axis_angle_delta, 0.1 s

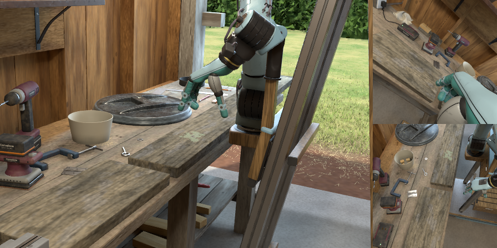R 226 475 291, 0 0 -100, 100 0 0, 85, tips 15 -12 123, 18 105 124, 4 71 117, -13 76 120, -27 88 108. Camera -190 1524 595, 38 -88 -29, -91 -41 5

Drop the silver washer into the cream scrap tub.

position: 0.0 0.0 0.0; rotation: 0.86 -0.52 0.01 0.1; gripper: 7.1; index: -0.3 0.0 0.0; middle: 0.2 -2.8 -3.8; ring: 0.3 -3.7 -4.9; little: 0.6 -5.0 -3.9
